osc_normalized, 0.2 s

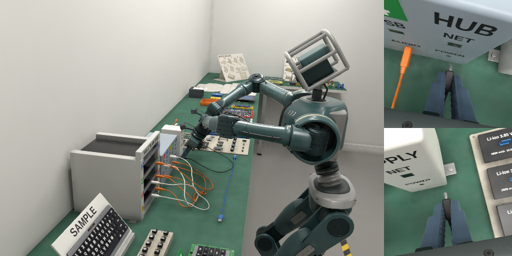R 568 -226 894, 50 -1 -87, 0 -100 1, 10. L 582 -61 876, 50 0 -87, 0 -100 0, 10. Base. Camera 253 1491 1544, 18 -93 -31, -98 -20 4

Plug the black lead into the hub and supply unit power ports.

[0.035, 0.101, -0.051, 0.014, -0.014, 0.001, 1.00, 0.006, 0.013, 0.000, 0.000, 0.000, 0.000, 1.00, 0.000, 0.000, 0.000]
